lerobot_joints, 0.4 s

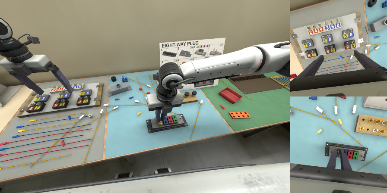R joints 99 32 -106 119 -89 76 81, 365 -103 50, 0 0 -100, 8 -100 0, 15. L joints 120 54 -124 82 108 -84 22, 510 390 147, 0 0 -100, 0 -100 0, 128. Torso joints 282. Base. Head -6 50. Camera 147 -8 485, 64 -6 -76, -10 -100 0
{"right_j1.pos": 98.6, "right_j2.pos": 32.5, "right_j3.pos": -106.3, "right_j4.pos": 118.6, "right_j5.pos": -89.2, "right_j6.pos": 76.4, "right_j7.pos": 80.6, "right_grip.pos": 12, "left_j1.pos": 119.8, "left_j2.pos": 54.0, "left_j3.pos": -124.0, "left_j4.pos": 81.7, "left_j5.pos": 108.2, "left_j6.pos": -83.8, "left_j7.pos": 21.6, "left_grip.pos": 100, "t1.pos": 282.0, "forward.pos": 0.0, "left.pos": 0.0, "turn_left.pos": 0.0, "pan.pos": -5.7, "tilt.pos": 49.8}

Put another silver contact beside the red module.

{"right_j1.pos": 100.2, "right_j2.pos": 33.0, "right_j3.pos": -104.8, "right_j4.pos": 118.9, "right_j5.pos": -86.9, "right_j6.pos": 77.9, "right_j7.pos": 80.0, "right_grip.pos": 12, "left_j1.pos": 119.8, "left_j2.pos": 54.0, "left_j3.pos": -124.0, "left_j4.pos": 81.7, "left_j5.pos": 108.2, "left_j6.pos": -83.8, "left_j7.pos": 21.6, "left_grip.pos": 100, "t1.pos": 282.1, "forward.pos": 0.0, "left.pos": 0.0, "turn_left.pos": 0.0, "pan.pos": -5.6, "tilt.pos": 49.8}
